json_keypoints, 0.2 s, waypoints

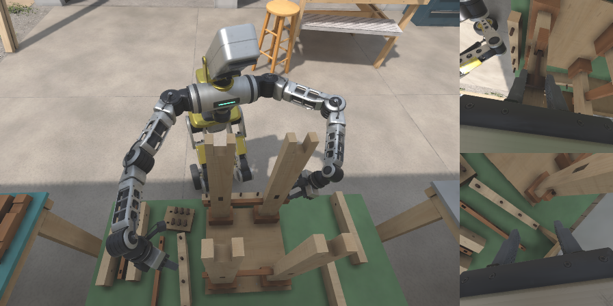R 623 -361 392, 21 35 -91, 65 65 40, 59. L 493 177 317, -15 -55 -82, 97 -26 0, 31. Base. Camera 791 -224 1194, -54 20 -82, 30 95 3
{"right": {"points": [597.8, -402.8, 501.3, 597.3, -386.7, 376.0, 648.6, -335.5, 407.3]}, "left": {"points": [510.2, 243.4, 415.9, 517.2, 170.5, 317.5, 468.1, 183.8, 317.3]}, "base": [0.0, 0.0, 0.000]}

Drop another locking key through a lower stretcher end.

{"right": {"points": [597.8, -402.8, 501.4, 597.3, -386.7, 376.1, 648.6, -335.5, 407.3]}, "left": {"points": [510.3, 243.4, 409.9, 512.6, 171.8, 311.5, 472.8, 182.6, 311.3]}}
